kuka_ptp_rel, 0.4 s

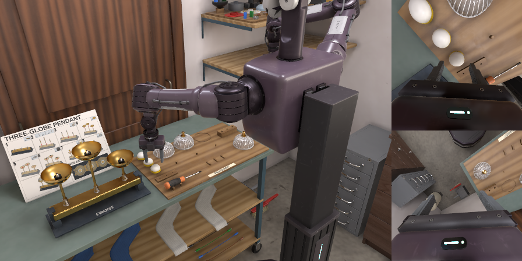R joints -23 129 23 109 -76 32 156, 424 -369 365, -7 -3 -100, 48 88 -6, 110. L joints 85 31 -118 64 -60 8 -93, 568 257 80, 0 0 -100, -63 -77 0, 62. Torso joints 856. Base. Camera -579 798 933, 72 -49 -49, -58 -81 -4

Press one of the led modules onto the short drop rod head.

R: PTP_REL {A1 -0.04, A2 0.05, A3 0.03, A4 -0.04, A5 0.01, A6 0.03, A7 0.01}
L: PTP_REL {A1 -1.16, A2 -0.86, A3 -0.20, A4 -1.63, A5 0.75, A6 0.18, A7 -0.36}
